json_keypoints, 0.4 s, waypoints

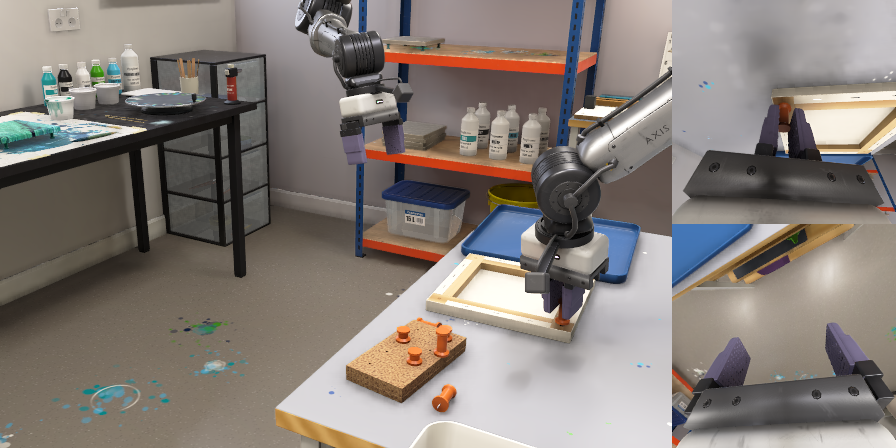R 202 -56 159, -10 24 -97, 92 38 0, 94. L 148 390 55, -20 -8 -98, 38 -93 0, 15. Base. Camera 757 1032 462, -38 -86 -34, -92 40 0
{"right": {"points": [213.2, -84.2, 274.6, 148.9, -77.3, 158.6, 254.3, -33.7, 158.7]}, "left": {"points": [172.3, 400.6, 171.7, 155.0, 374.2, 54.7, 141.7, 406.8, 54.6]}, "base": [0.0, 0.0, 0.000]}

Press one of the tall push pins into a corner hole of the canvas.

{"right": {"points": [213.0, -84.8, 274.7, 148.7, -78.0, 158.6, 254.0, -34.5, 158.7]}, "left": {"points": [168.5, 398.7, 151.8, 149.5, 380.2, 34.3, 142.0, 398.8, 34.3]}, "base": [-0.1, -0.1, 0.000]}
